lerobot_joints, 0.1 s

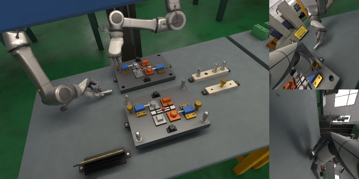R joints 56 52 -112 63 -23 74 -30, 477 -252 24, 5 74 -68, -100 6 -1, 2, tips 16 36 134, 17 61 135, 7 48 69, -11 46 61. L joints 26 7 -84 112 -9 -93 70, 359 -138 80, 0 1 -100, -91 40 0, 11, tips 15 -30 134, 17 -67 136, 7 -49 67, -12 -47 60. Torso joints 871. Base. Camera 1077 -161 643, -67 9 -74, 26 96 -11
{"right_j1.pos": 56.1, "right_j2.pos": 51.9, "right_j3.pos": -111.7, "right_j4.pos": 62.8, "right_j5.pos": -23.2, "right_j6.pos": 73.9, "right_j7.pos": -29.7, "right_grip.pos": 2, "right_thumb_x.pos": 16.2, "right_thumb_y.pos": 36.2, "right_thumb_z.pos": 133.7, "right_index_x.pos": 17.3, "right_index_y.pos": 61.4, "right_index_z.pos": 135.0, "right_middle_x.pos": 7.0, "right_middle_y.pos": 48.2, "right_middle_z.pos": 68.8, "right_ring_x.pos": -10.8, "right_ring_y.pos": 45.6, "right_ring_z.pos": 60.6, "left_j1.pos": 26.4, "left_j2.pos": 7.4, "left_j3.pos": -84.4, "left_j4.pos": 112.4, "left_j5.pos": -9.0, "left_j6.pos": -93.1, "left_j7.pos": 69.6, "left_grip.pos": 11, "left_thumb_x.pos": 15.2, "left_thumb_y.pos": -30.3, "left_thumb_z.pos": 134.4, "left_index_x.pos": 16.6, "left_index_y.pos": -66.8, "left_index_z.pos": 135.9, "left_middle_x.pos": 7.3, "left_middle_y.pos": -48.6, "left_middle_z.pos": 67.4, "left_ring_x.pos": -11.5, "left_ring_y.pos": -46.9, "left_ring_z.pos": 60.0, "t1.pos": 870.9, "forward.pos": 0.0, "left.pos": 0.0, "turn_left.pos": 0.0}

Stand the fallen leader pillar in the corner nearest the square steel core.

{"right_j1.pos": 60.0, "right_j2.pos": 53.4, "right_j3.pos": -113.3, "right_j4.pos": 68.5, "right_j5.pos": -26.0, "right_j6.pos": 70.1, "right_j7.pos": -22.4, "right_grip.pos": 0, "right_thumb_x.pos": 20.0, "right_thumb_y.pos": 67.9, "right_thumb_z.pos": 120.0, "right_index_x.pos": 23.6, "right_index_y.pos": 30.6, "right_index_z.pos": 119.2, "right_middle_x.pos": 7.0, "right_middle_y.pos": 48.6, "right_middle_z.pos": 67.6, "right_ring_x.pos": -10.8, "right_ring_y.pos": 46.5, "right_ring_z.pos": 60.2, "left_j1.pos": 26.3, "left_j2.pos": 7.4, "left_j3.pos": -84.4, "left_j4.pos": 112.4, "left_j5.pos": -9.0, "left_j6.pos": -93.1, "left_j7.pos": 69.6, "left_grip.pos": 10, "left_thumb_x.pos": 15.5, "left_thumb_y.pos": -31.0, "left_thumb_z.pos": 134.1, "left_index_x.pos": 16.7, "left_index_y.pos": -66.9, "left_index_z.pos": 135.5, "left_middle_x.pos": 7.3, "left_middle_y.pos": -48.7, "left_middle_z.pos": 67.4, "left_ring_x.pos": -11.5, "left_ring_y.pos": -47.0, "left_ring_z.pos": 60.0, "t1.pos": 870.9, "forward.pos": 0.1, "left.pos": -0.1, "turn_left.pos": 0.0}
